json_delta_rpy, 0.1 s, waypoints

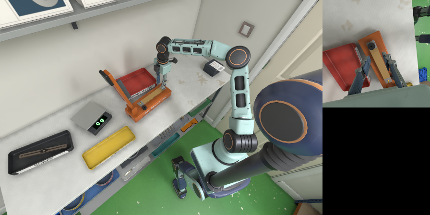R 559 191 156, 1 0 -100, -95 -31 -1, 44. Base. Camera -80 453 873, 52 -23 -82, -32 -94 6

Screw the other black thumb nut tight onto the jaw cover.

{"arm": {"position": {"x": -59.5, "y": 73.2, "z": 0.0}, "rotation": {"roll": -0.5, "pitch": 0.1, "yaw": 51.1}}, "base": {"forward": -0.1, "left": -0.5, "turn_left": 0.0}}
